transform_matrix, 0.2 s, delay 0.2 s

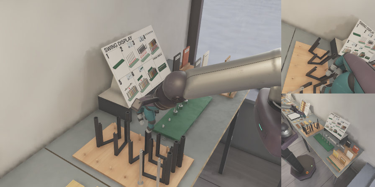R 507 137 250, 2 -3 -100, 69 -72 4, 13, tips 15 27 124, 15 66 125, 6 44 75, -10 41 66, -22 39 59. Base. Camera 393 773 773, 17 -83 -53, -98 -21 1
matrix: 0.724 0.690 0.020 0.507 0.690 -0.723 -0.034 0.137 -0.009 0.039 -0.999 0.250; gripper: 0.013; thumb: 0.015 0.027 0.124; index: 0.015 0.066 0.125; middle: 0.006 0.044 0.075; ring: -0.010 0.041 0.066; little: -0.022 0.039 0.059
base: 0.000 0.000 0.000

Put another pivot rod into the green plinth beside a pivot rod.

matrix: 0.723 0.690 0.025 0.512 0.690 -0.723 -0.031 0.173 -0.003 0.039 -0.999 0.216; index: 0.015 0.067 0.125; ring: -0.010 0.041 0.067; little: -0.021 0.039 0.059
